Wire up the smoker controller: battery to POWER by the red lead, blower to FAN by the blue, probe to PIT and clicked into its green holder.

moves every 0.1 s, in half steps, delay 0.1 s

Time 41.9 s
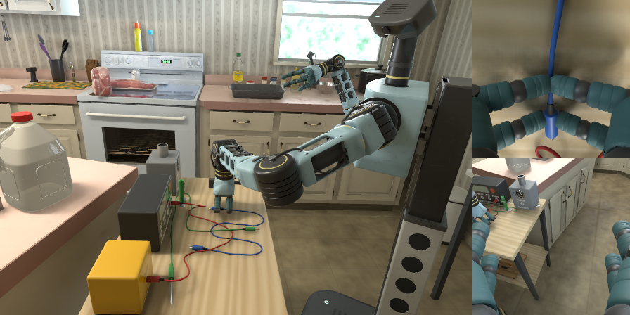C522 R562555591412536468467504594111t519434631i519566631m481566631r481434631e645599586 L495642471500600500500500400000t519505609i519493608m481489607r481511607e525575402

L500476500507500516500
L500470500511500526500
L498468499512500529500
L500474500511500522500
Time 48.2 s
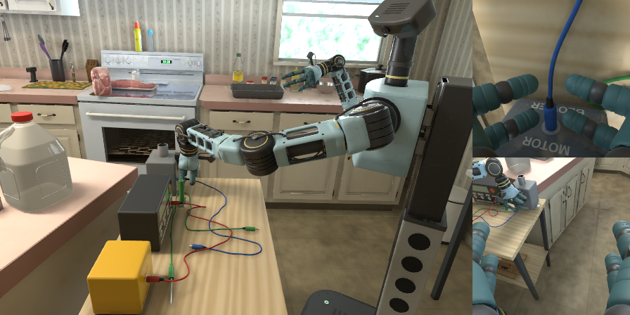C522 R562555591412536468467504594111t519434631i519566631m481566631r481434631e645599585 L462632507495597525498525403020t519518609i519482609m481482610r481518609e518575437

L559468455496452524500
L551480417499442530500e514496381
L536494385501440524500
L525502370505442513500
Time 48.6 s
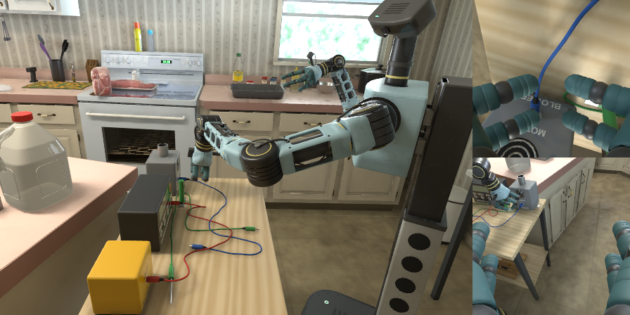C522 R562555591412535468467504594111t519434631i519566631m481566631r481434631e645599585 L470626500477595520519524405020t519518609i519482609m481482610r481518609e519576421

L517504362506446502500
L514504361506448496500
L512504360505450493500
L512504360504450495500
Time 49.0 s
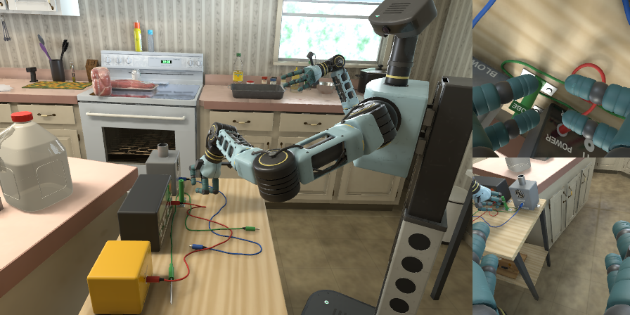C522 R562555591412536468467504594111t519434631i519566631m481566631r481434631e645599585 L474627477466593513548529417020t519518609i519482609m481482610r481518609e525573400

L512504360504452495500
L512504360504452495500
L512504360502452494500
L513504363502452494500
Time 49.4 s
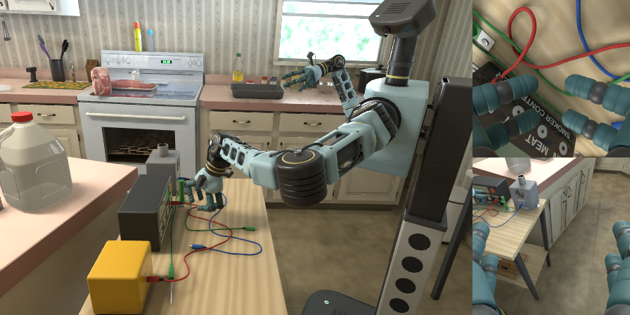C522 R562555591412536468467504594111t519434631i519566631m481566631r481434631e645599585 L476628452466594506571530436020t519518609i519482609m481482610r481518609e535564384

L513502363502454490500
L513502363505454483500
L509502361507452473500
L501506366509452463500
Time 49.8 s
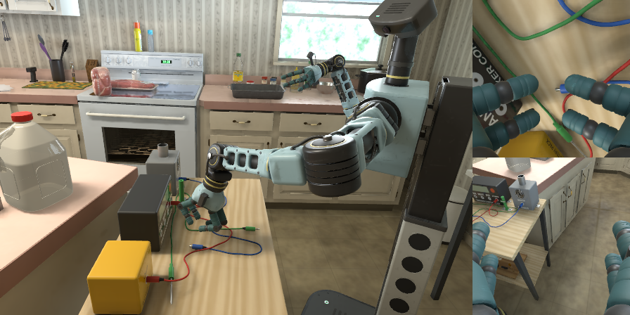C522 R562555591412536468467504594111t519434631i519566631m481566631r481434631e645599585 L478628427471596499588526460020t519518609i519482609m481482610r481518609e545554375

L474514394510454461500
L446524431509458463500
L429530467505472472500
L429532488
